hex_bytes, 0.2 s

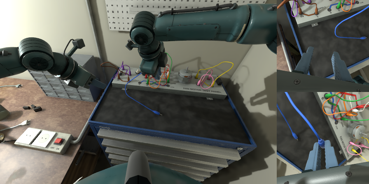R 77 276 395, 31 89 33, 36 -43 83, 10. L -156 293 366, 41 78 47, 74 2 -67, 40. Base. Head 0 43. Camera 1426, 0 68 73, 100 0 0

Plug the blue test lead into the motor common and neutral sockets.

84E90B6477619CD993FFF82D876841800800800A26800800800800800
